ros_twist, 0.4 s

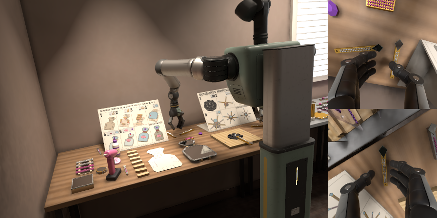R 427 -337 56, 0 0 -100, -91 41 0, 33, tips 0 -27 145, 23 25 147, 0 25 147, -23 25 147. L 614 252 59, -1 0 -100, -17 98 0, 29, tips 0 24 145, 23 -22 147, 0 -22 146, -23 -22 146. Base. Camera -875 784 605, 93 -28 -25, -31 -94 -10

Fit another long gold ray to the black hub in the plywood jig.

right_twist: {linear: {x: 0.000, y: 0.000, z: 0.000}, angular: {x: 0.00, y: 0.00, z: 0.00}}
right_gripper: {position: 0.034}
right_thumb: {thumb_x: 0.000, thumb_y: 0.000, thumb_z: 0.000}
right_index: {index_x: 0.000, index_y: 0.000, index_z: 0.000}
right_middle: {middle_x: 0.000, middle_y: 0.000, middle_z: 0.000}
right_ring: {ring_x: 0.000, ring_y: 0.000, ring_z: 0.000}
left_twist: {linear: {x: 0.027, y: 0.032, z: 0.003}, angular: {x: -0.01, y: -0.01, z: -0.02}}
left_gripper: {position: 0.028}
left_thumb: {thumb_x: 0.000, thumb_y: 0.000, thumb_z: 0.000}
left_index: {index_x: 0.000, index_y: 0.000, index_z: 0.000}
left_middle: {middle_x: 0.000, middle_y: 0.000, middle_z: 0.000}
left_ring: {ring_x: 0.000, ring_y: 0.000, ring_z: 0.000}
cmd_vel: {linear: {x: 0.000, y: 0.000}, angular: {z: 0.000}}
